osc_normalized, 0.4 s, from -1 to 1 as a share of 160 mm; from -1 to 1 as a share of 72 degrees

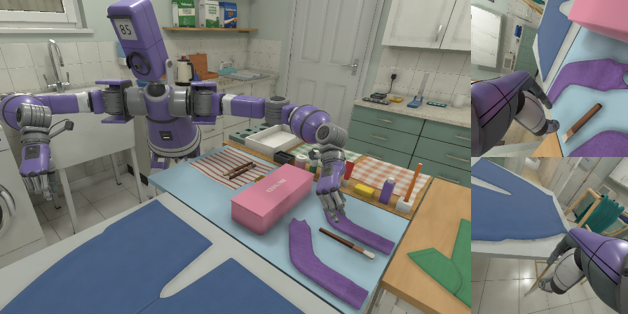R 569 -209 103, 3 7 -100, 96 27 5, 17, tips 15 24 125, 15 69 126, 7 43 74, -10 40 66. L 642 588 91, 40 40 -82, -74 68 -2, 13, tips 14 -27 125, 15 -67 126, 6 -43 74, -10 -41 66. Base. Camera 1209 284 542, -89 3 -45, 2 100 3

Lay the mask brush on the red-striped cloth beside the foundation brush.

[0.000, 0.000, 0.000, 0.000, 0.000, 0.000, 0.65, 0.000, 0.000, 0.000, 0.000, 0.000, 0.000, 0.000, 0.000, 0.000, 0.000, 0.000, 0.000, 0.011, 0.111, -0.233, 0.002, 0.000, -0.015, 0.75, 0.000, 0.000, 0.000, 0.000, 0.000, 0.000, 0.000, 0.000, 0.000, 0.000, 0.000, 0.000, 0.000, 0.000, 0.000]
